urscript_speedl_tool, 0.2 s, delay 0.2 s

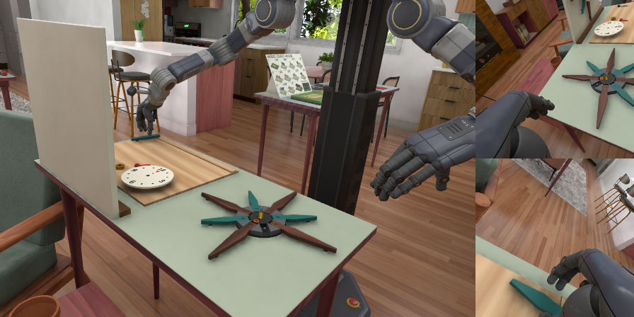R -320 391 1225, 0 100 0, -64 -1 77, 37, tips 15 20 124, 24 73 125, 6 73 125, -10 40 66, -21 39 60. L 307 233 516, -3 97 26, 99 0 13, 96, tips 15 12 123, 21 -106 124, 4 -106 125, -13 -107 122, -28 -104 102. Base. Camera 1217, 2 37 93, 100 -6 0

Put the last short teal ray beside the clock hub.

speedl(in_tool([0.003, 0.001, 0.033, 0.00, 0.00, 0.00]), a=5) # right
rq_move(179) # right
set_thumb([-0.001, 0.022, 0.000]) # right
set_index([0.000, -0.020, 0.000]) # right
set_middle([0.000, -0.025, 0.000]) # right
set_ring([0.000, 0.000, 0.000]) # right
set_little([0.000, 0.000, 0.000]) # right
speedl(in_tool([0.000, 0.000, 0.000, 0.00, 0.00, 0.00]), a=5) # left
rq_move(0) # left
set_thumb([0.000, 0.000, 0.000]) # left
set_index([0.000, 0.000, 0.000]) # left
set_middle([0.000, 0.000, 0.000]) # left
set_ring([0.000, 0.000, 0.000]) # left
set_little([0.000, 0.000, 0.000]) # left
set_base([0.000, 0.000, 0.00])
